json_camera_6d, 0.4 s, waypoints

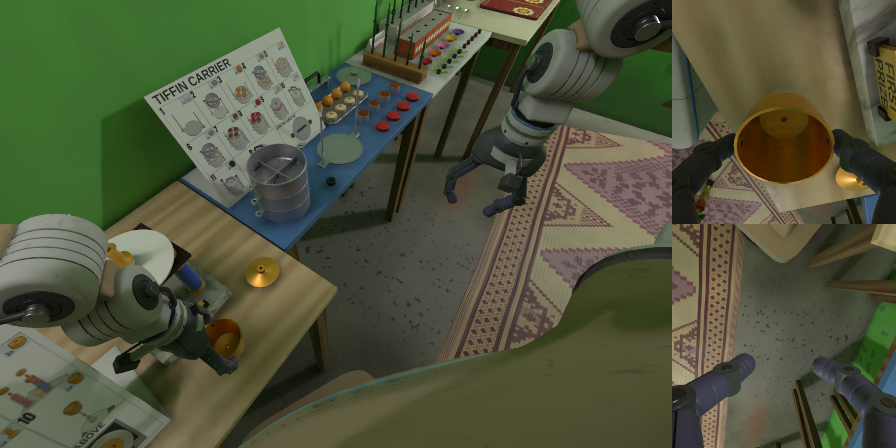R 234 -36 523, -9 57 82, -91 -37 17, 45, tips 0 -31 146, 0 31 147. L -198 199 518, 14 49 86, -62 -63 46, 67, tips 0 42 146, 0 -41 147. Base. Camera 622, 0 -59 -81
{"right": {"position": [0.234, -0.036, 0.523], "rotation": [-0.400, 0.730, -0.553, -0.912, -0.374, 0.166], "gripper": 0.045, "thumb": [0.000, -0.031, 0.146], "index": [0.000, 0.031, 0.147]}, "left": {"position": [-0.198, 0.199, 0.518], "rotation": [-0.772, 0.597, -0.219, -0.621, -0.634, 0.461], "gripper": 0.067, "thumb": [0.000, 0.042, 0.146], "index": [0.000, -0.041, 0.147]}, "base": [0.000, 0.000, 0.000]}

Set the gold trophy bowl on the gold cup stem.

{"right": {"position": [0.234, -0.036, 0.523], "rotation": [-0.400, 0.730, -0.553, -0.912, -0.375, 0.165], "gripper": 0.045, "thumb": [0.000, -0.031, 0.146], "index": [0.000, 0.031, 0.147]}, "left": {"position": [-0.199, 0.138, 0.437], "rotation": [-0.773, 0.594, -0.222, -0.620, -0.633, 0.463], "gripper": 0.052, "thumb": [0.000, 0.038, 0.146], "index": [0.000, -0.034, 0.146]}, "base": [0.000, 0.000, 0.000]}
